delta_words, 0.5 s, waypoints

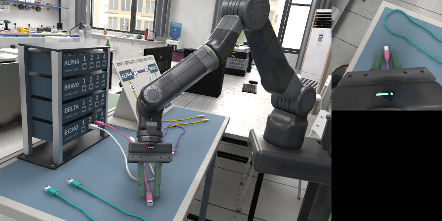R 1 396 584, 10 82 -56, -99 0 -17, 27. Camera 414, 3 29 96, 99 -11 0

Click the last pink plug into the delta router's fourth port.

R up 5 close 27
